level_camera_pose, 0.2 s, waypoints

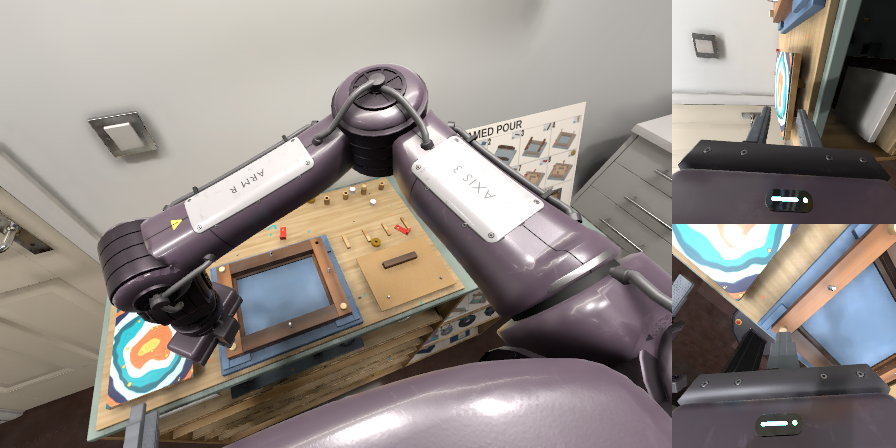R -199 535 155, 0 100 0, 34 0 94, 0. L -324 581 42, -35 16 92, 5 99 -15, 36. Base. Camera 632, 0 78 62, 100 0 0
R450634289500600500534500594000 L419645261465516592505599485036 B500500500

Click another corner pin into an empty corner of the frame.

R450638288500600500533500594000
